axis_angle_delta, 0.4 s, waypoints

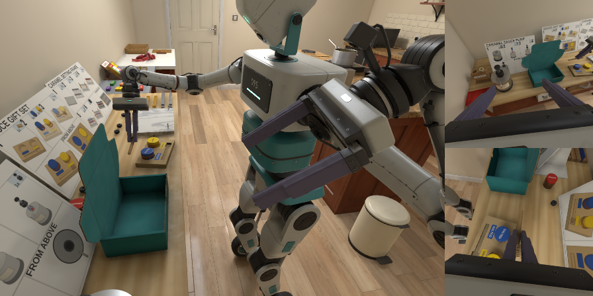R 548 -237 954, 10 48 -87, 98 -18 2, 11. L 322 392 1234, 74 -24 -63, -27 -96 5, 128. Base. Camera 470 652 1450, -28 -80 -54, -95 30 4

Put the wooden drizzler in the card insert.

right position: -10.3 -1.9 -0.8; rotation: 0.01 0.15 -0.99 6.3; gripper: 0.0
left position: 0.0 0.0 0.0
base: 0.0 0.0 0.0
